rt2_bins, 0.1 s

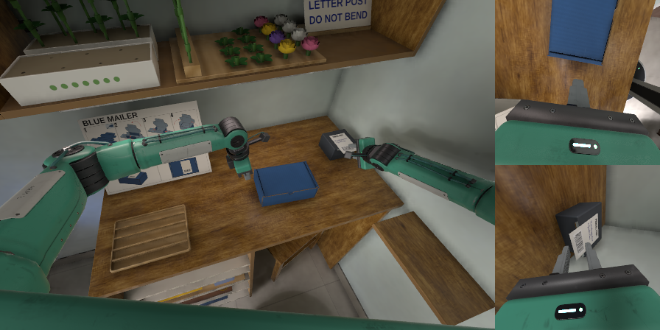R 792 -386 99, 77 10 -63, 60 22 77, 31. L 604 36 134, 4 -20 -98, -97 -26 1, 0. Base. Camera 133 3 743, 65 4 -76, 7 -100 0

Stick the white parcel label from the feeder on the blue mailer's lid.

0 134 130 126 128 128 128 184 129 128 127 128 128 128 255 128 128 128
